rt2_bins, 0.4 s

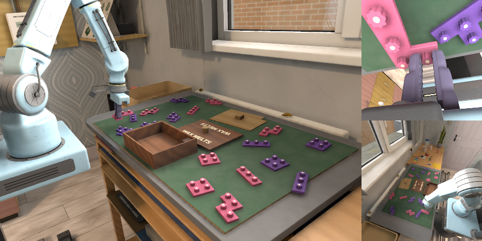R 372 113 66, -14 1 -99, -5 -100 0, 12. Base. Camera 17 -918 431, 49 79 -37, 83 -55 -8

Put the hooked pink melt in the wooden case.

0 158 70 155 128 128 132 222 128 128 128
